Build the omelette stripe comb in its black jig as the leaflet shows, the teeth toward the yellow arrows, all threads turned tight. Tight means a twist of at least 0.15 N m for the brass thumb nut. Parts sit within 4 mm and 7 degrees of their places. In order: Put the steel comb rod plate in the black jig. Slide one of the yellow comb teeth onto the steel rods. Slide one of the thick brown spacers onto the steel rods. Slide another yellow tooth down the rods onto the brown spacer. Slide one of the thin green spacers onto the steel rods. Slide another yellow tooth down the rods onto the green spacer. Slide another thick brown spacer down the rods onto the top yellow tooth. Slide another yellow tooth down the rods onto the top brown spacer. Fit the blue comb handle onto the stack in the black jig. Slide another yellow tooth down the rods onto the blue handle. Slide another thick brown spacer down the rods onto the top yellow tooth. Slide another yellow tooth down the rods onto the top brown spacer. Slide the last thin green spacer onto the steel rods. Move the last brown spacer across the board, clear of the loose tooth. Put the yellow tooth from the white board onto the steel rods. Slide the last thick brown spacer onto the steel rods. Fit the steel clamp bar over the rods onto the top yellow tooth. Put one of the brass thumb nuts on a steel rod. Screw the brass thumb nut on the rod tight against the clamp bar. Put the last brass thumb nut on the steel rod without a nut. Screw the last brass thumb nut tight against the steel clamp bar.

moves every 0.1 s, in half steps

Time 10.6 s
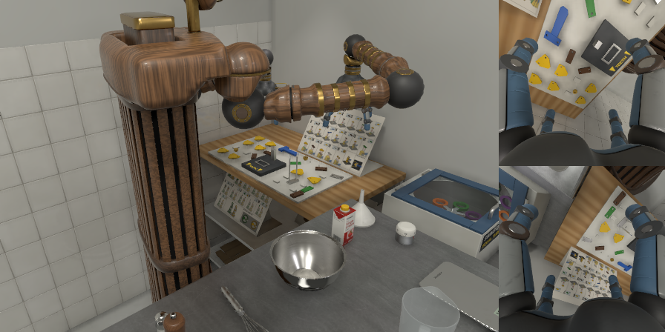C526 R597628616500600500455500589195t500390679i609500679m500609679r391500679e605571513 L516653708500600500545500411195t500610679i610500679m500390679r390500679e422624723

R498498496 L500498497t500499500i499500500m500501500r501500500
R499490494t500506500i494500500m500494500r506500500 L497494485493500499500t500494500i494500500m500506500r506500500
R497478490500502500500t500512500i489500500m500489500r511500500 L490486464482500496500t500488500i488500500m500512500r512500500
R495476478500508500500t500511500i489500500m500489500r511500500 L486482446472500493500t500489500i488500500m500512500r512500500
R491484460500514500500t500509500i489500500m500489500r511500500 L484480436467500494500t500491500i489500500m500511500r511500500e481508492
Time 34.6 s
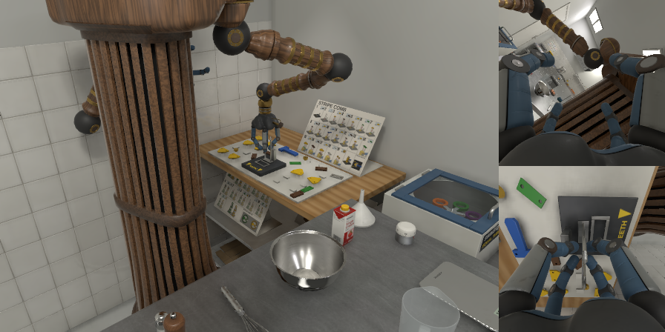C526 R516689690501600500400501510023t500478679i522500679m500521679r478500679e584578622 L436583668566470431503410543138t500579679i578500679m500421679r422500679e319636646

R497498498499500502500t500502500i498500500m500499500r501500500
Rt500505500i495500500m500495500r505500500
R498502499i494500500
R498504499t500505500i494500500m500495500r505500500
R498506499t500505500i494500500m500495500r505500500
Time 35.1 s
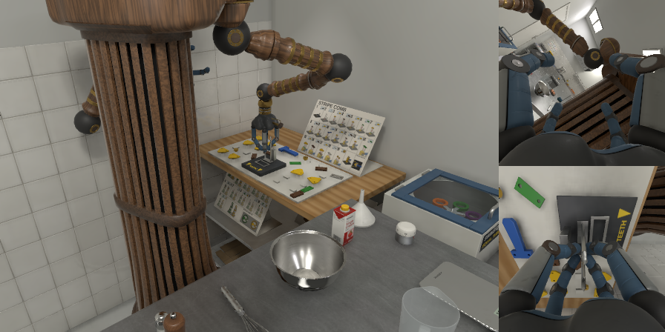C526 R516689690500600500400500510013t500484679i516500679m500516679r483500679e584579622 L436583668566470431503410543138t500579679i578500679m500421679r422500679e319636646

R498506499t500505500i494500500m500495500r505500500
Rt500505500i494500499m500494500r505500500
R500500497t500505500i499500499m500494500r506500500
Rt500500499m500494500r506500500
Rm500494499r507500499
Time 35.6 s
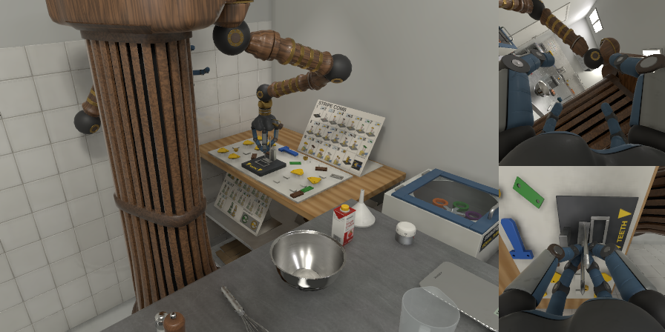C526 R516690690500600500400500510004t500488679i514500680m500511681r488500681e584579622 L436583668566470431503410543138t500579679i578500679m500421679r422500679e319636646

Rt500506497i491500496m500492495r508500495
Rt500510496i486500494m500488492r512501492
Rt500508497i489500495m500491494r508501494
Rt500508496i489499494m500489493r509500494
Rt500509495i487499492m500486491r511500493
Ri486499492
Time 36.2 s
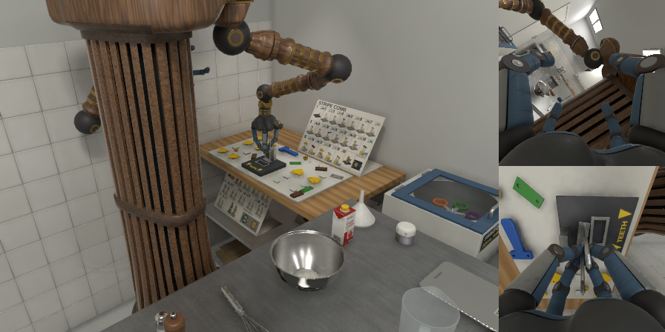C526 R516690690500600500400500510001t500490679i511501679m500510679r491500679e584579622 L436583668566470431503410543138t500579679i578500679m500421679r422500679e319636646

hold
Rm501486492
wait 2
R498500499
R498502499503502500500
R498502499
R500500497500500500500
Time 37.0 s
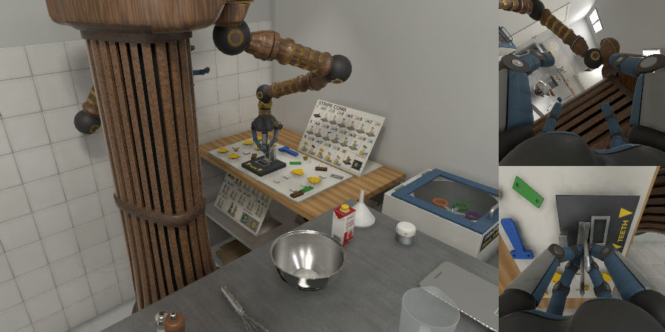C526 R516691690500600501401500511001t500490679i511501679m500510679r491500679e584580622 L436583668566470431503410543138t500579679i578500679m500421679r422500679e319636646

Rt500510494r510500494
Rt500511494i485499491m502485491r512500493
Rr511500493
R498502499t499512493i483499490m502483490r513500492
Rt499513492i481499488m501481488r515500491
Rt499514492i480499488
R500504497t499514492
Rt499514492
Rt499513492
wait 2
R498494499
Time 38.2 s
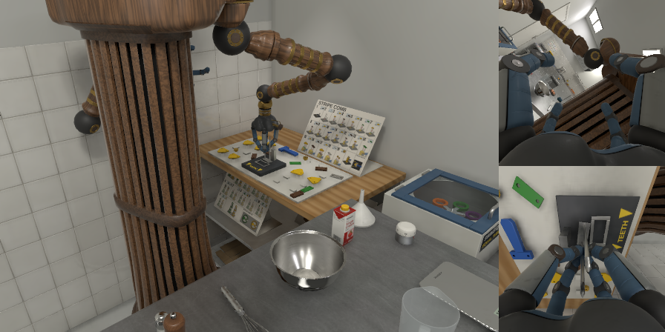C526 R516691690500600500401500510000t500491679i510502678m499510679r491500678e583580622 L436583668566470431503410543138t500579679i578500679m500421679r422500679e319636646

R498484499t499514491m502482488
R498482499498496499500t499512492i483499489m502484490r512500493
R498486499497494498500t499510494i485499491m502487492r509500495
R498490499494490495500t499511493i484498490m502485491
R500492500492488494500t499512493i482498489m502483490r512500493
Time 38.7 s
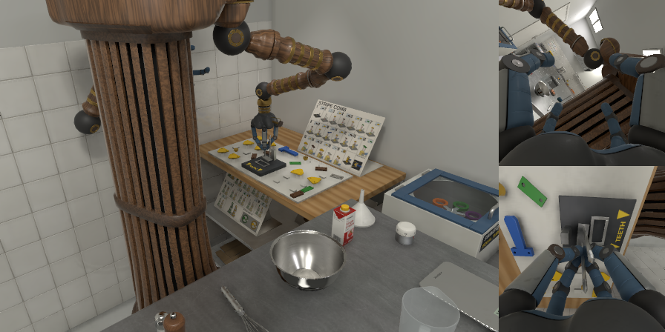C526 R516688690502600498400502505000t500491678i511502679m500511679r490501679e583577625 L436583667566470431503410543138t500579679i578500679m500421679r422500679e319636646

R500494500494490495500t499513492i481498488m502481488r514500492
R500496500497492498500t499514492i480499487m502480488
R501498498498496499500t499514492
R500498497498498499500t499514492
Rt499514491
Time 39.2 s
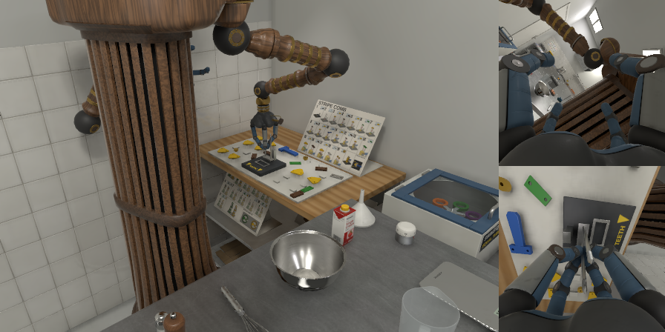C526 R516687690505600494400505499000t500491679i511502679m500510679r491501679e582575629 L436583668566470431503410543138t500579679i578500679m500421679r422500679e319636646

Rt499514491m502481488
Rt499514491i479498487
Rt498514491
R498498496t498514491
R490498487498500499500t498514491
R479498476498500496500t498514491e496498512
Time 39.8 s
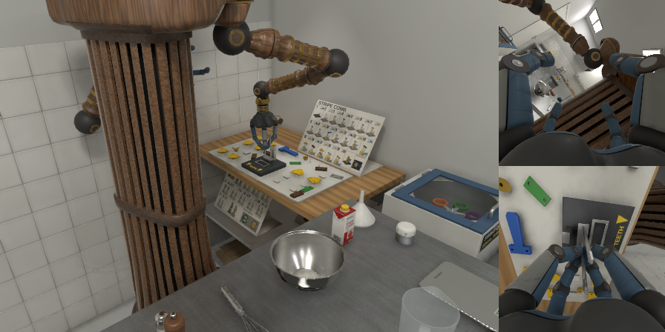C526 R516687690505600494400505499000t500491678i510502679m499511679r491501679e582575629 L436583668566470431503410543138t500579679i578500679m500421679r422500679e319636646

R472498471t498514491i479499486m503481488r513501492
R471498472498498496500t498514491
R479500478t498514491m503482489
R487500484500500497500t498514491
R493498489t498514491
